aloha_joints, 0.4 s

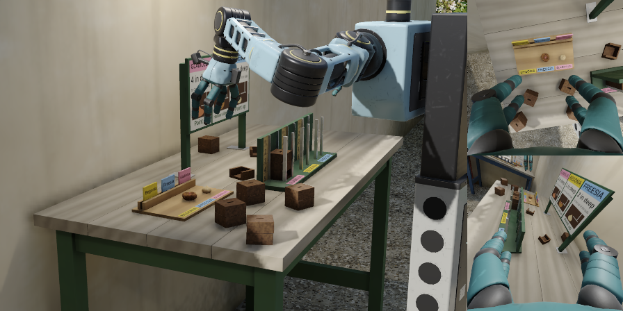R joints 44 75 -43 63 -28 95 150, 467 -399 235, 17 94 -30, 92 -4 39, 112, tips 19 -66 131, 19 66 131, -19 66 131, -19 -66 131. L joints 117 103 -98 136 -89 95 -57, 353 370 238, 26 0 -97, 0 -100 0, 69, tips 19 43 132, 19 -43 131, -19 -43 131, -19 43 131. Torso joints 709. Base. Camera -556 1567 498, 56 -79 -24, -82 -58 0
[2.034, 1.799, -1.702, 2.369, -1.558, 1.653, -0.993, 0.62, 0.019, 0.043, 0.132, 0.019, -0.043, 0.131, -0.019, -0.043, 0.131, -0.019, 0.043, 0.131, 0.764, 1.304, -0.755, 1.094, -0.493, 1.659, 2.624, 1.00, 0.019, -0.066, 0.131, 0.019, 0.066, 0.131, -0.019, 0.066, 0.131, -0.019, -0.066, 0.131, 0.709, 0.000, 0.000, 0.000]

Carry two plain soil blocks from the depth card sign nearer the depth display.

[2.033, 1.796, -1.703, 2.367, -1.559, 1.653, -0.993, 0.63, 0.019, 0.043, 0.132, 0.019, -0.043, 0.131, -0.019, -0.043, 0.131, -0.019, 0.043, 0.131, 0.766, 1.302, -0.755, 1.092, -0.495, 1.660, 2.625, 1.00, 0.019, -0.066, 0.131, 0.019, 0.066, 0.131, -0.019, 0.066, 0.131, -0.019, -0.066, 0.131, 0.709, 0.021, -0.113, 0.169]
